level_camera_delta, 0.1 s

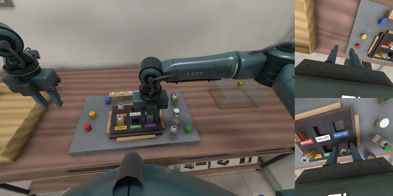R 9 403 293, 0 100 0, 99 0 11, 38. L -318 317 288, -1 100 0, 100 1 9, 36. Base. Camera 478, 0 71 70, 100 0 0

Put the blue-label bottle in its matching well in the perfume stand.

R502476499500501500500 B500500500
